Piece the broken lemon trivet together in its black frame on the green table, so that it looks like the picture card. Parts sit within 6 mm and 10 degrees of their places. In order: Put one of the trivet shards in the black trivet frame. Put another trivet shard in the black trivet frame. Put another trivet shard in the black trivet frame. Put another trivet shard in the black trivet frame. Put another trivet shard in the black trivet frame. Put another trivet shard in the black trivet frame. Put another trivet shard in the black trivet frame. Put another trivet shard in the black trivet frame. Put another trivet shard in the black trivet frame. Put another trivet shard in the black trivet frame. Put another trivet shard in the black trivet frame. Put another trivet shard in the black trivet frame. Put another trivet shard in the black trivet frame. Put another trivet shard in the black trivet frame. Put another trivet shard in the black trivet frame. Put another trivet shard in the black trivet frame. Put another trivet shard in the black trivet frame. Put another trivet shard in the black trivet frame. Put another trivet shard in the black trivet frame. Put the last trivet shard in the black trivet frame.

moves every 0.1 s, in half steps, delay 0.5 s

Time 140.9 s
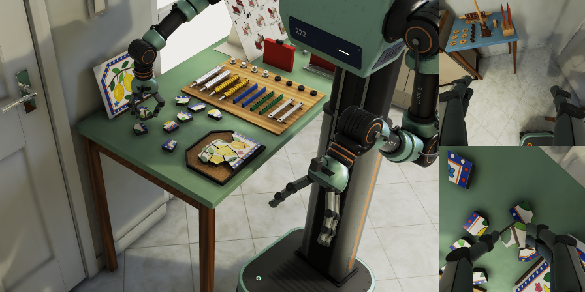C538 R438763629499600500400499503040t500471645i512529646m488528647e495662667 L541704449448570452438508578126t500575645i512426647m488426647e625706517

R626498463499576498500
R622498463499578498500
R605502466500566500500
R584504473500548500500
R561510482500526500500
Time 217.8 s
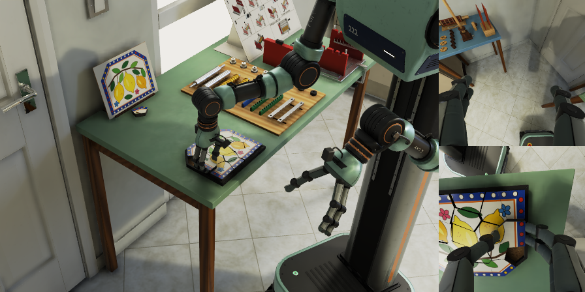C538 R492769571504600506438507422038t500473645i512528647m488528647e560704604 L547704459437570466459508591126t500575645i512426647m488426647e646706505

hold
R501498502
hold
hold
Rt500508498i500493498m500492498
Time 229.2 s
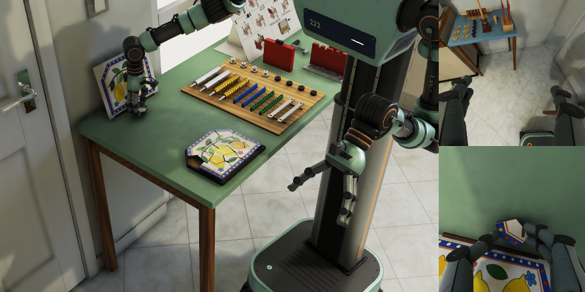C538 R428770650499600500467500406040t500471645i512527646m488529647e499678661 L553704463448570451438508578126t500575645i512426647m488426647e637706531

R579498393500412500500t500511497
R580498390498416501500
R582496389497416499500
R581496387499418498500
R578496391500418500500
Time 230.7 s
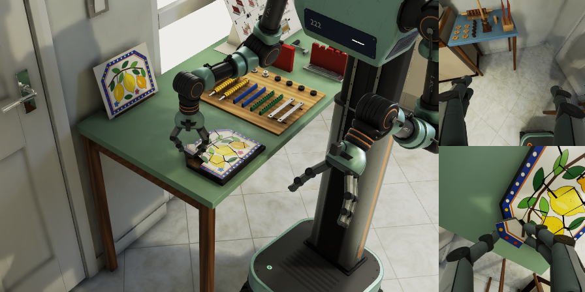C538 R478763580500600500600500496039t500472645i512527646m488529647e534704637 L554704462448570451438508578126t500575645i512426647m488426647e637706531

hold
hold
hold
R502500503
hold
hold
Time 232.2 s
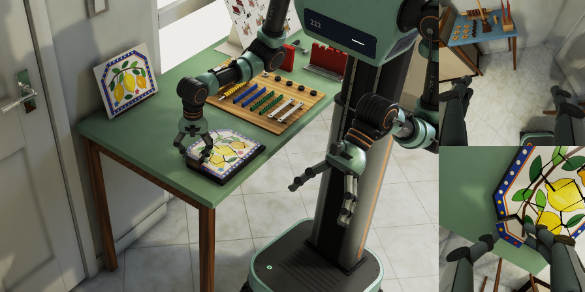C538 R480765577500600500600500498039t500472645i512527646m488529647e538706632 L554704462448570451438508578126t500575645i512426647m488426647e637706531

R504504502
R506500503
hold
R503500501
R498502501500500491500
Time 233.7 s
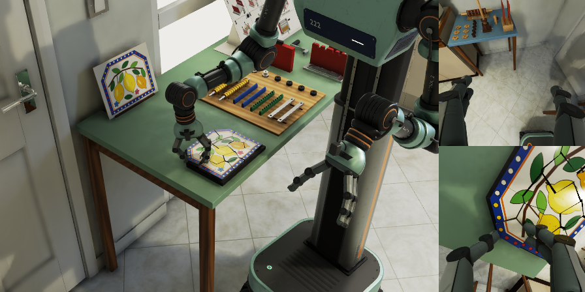C538 R480770578515599498599485499039t500472645i512527646m488529647e531704632 L553704462448570451438508578126t500575645i512426647m488426647e637706531

Rt500499500i500499500m500499500
Rt500498500i500502500m500502500
Rt500498500i500503500m500503500
Rt500497500i500504500m500504500
hold
Ri500502500m500501500
Ri500502500
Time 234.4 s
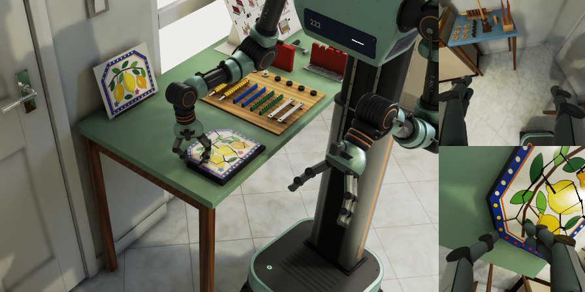C538 R481770578515599498599485499040t500471646i512527646m488529647e531704632 L554704462448570451438508578126t500575645i512426647m488426647e637706531

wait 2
R503484501501500511500t500492500i500508500m500508500
R507464505502500520500t500483500i500516500m500516500
R518446524503494521500t500476500i500524500m500523500
R529434548505488518500t500476500i500526500m500527500
R541422569509478511500t500472499i500528500m500528499
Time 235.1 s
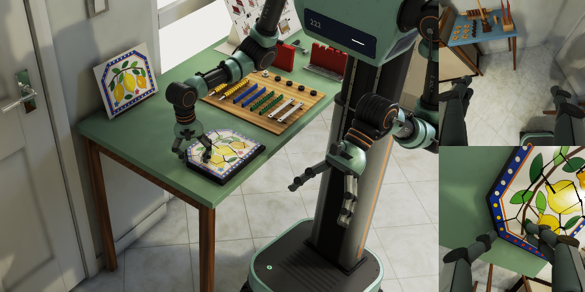C538 R481770578515599498599485499049t500467646i512532646m488533647e531704632 L554704462448570451438508578126t500575645i512426647m488426647e637706531

R547418579511470503500t500481500
R548418585512466500500
R547422583511466499500t500496500
R540436571508472498500t500499499
R532450556504478500500
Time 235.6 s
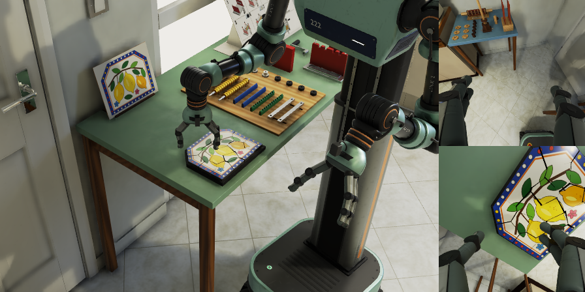C538 R484758585500600501600500505101t500441646i512559647m488559648e538704640 L554704462448570451438508578126t500575645i512426647m488426647e637706531

R521464545499484503500
R512482533494492506500
R514492517490498503500
R514496504492500498500
hold
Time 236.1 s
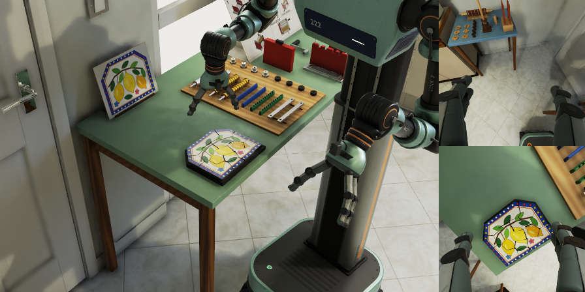C538 R495739604498600509595500531126t500425646i512574647m488574646e533689669 L554704463448570451438508578126t500575645i512426647m488426647e637706531

R503498498
hold
hold
hold
hold
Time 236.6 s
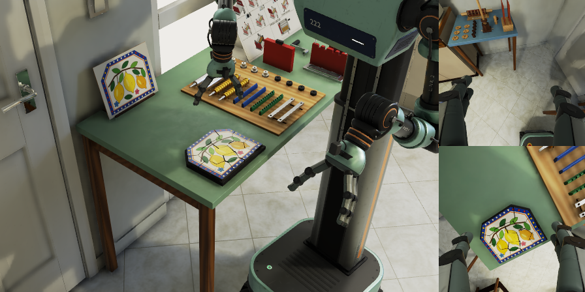C538 R499734611494600504593504538126t500425645i512574647m488574646e511657685 L553704463448570451438508578126t500575645i512426647m488426647e637706531

hold
hold
hold
hold
hold
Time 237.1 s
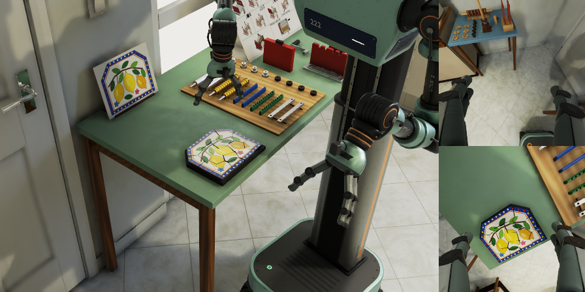C538 R499734611495600504593503538126t500425645i512574647m488574646e510657685 L554704463448570451438508578126t500575645i512426647m488426647e637706531

hold
hold
hold
hold
hold
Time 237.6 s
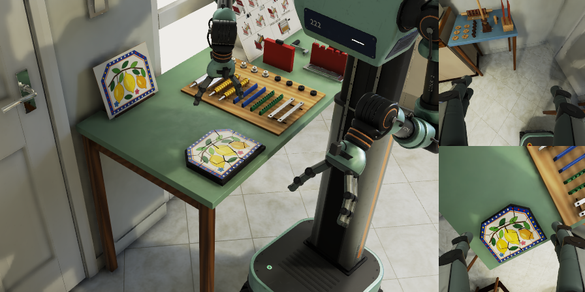C538 R499734611495600504593503538126t500425645i512574647m488574646e510657685 L554704463448570451438508578126t500575645i512426647m488426647e637706531

done
